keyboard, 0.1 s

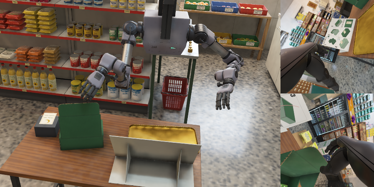R -234 807 1282, -56 80 -23, 3 -26 -97, 48, tips 15 15 125, 23 78 125, 5 78 125, -14 79 122, -35 79 109. L 508 914 1394, 11 78 -61, 69 38 61, 96, tips 15 12 123, 26 -105 124, 5 -106 125, -16 -106 122, -40 -102 103. Base. Camera 1137, 2 52 86, 100 -4 0

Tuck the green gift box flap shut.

R> d1 f1 s3 i1 q1 j2
